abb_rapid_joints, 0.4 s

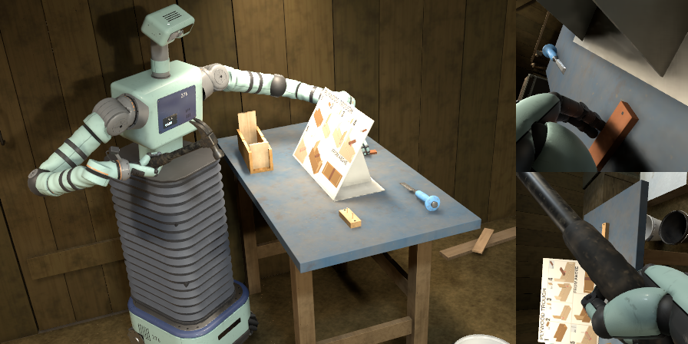R joints -19 54 33 129 -64 70 -126, 320 -278 277, -3 95 32, 73 24 -64, 0, tips 33 56 80, 18 29 62, -2 29 60. L joints 26 70 -21 63 118 -53 -58, 530 557 12, 22 20 -95, -76 65 -3, 63, tips 12 -2 104, 17 -77 106, 4 -78 105. Torso joints 225. Base. Camera 1636 -1370 973, -59 69 -42, 78 62 -8
T_ROB_R: MoveAbsJ [-19.2,54.1,32.9,129.0,-64.3,70.0,-125.7], vmax, fine, tool0;
T_ROB_R: g_MoveTo 0.0;
T_ROB_R: Set_thumb [32.9,55.7,79.6];
T_ROB_R: Set_index [17.9,29.2,62.4];
T_ROB_R: Set_middle [-1.8,28.6,59.8];
T_ROB_L: MoveAbsJ [26.2,70.3,-20.5,62.9,118.5,-53.3,-58.4], vmax, fine, tool0;
T_ROB_L: g_MoveTo 63.1;
T_ROB_L: Set_thumb [11.6,-1.7,104.5];
T_ROB_L: Set_index [17.3,-76.6,106.0];
T_ROB_L: Set_middle [3.8,-78.3,105.0];
Set_torso [225.1];
Set_base [0.0,0.0,0.0];

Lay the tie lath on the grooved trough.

T_ROB_R: MoveAbsJ [-18.8,53.5,33.0,129.3,-64.4,69.8,-127.1], vmax, fine, tool0;
T_ROB_R: Set_thumb [29.8,62.5,75.2];
T_ROB_R: Set_index [17.4,27.5,53.1];
T_ROB_R: Set_middle [-2.7,30.3,51.2];
T_ROB_L: MoveAbsJ [27.1,70.3,-19.6,57.3,124.6,-61.4,-59.3], vmax, fine, tool0;
T_ROB_L: g_MoveTo 43.8;
T_ROB_L: Set_thumb [12.5,-15.9,104.3];
T_ROB_L: Set_index [17.3,-69.6,105.0];
T_ROB_L: Set_middle [3.8,-70.3,105.3];
Set_base [0.0,0.1,0.0];
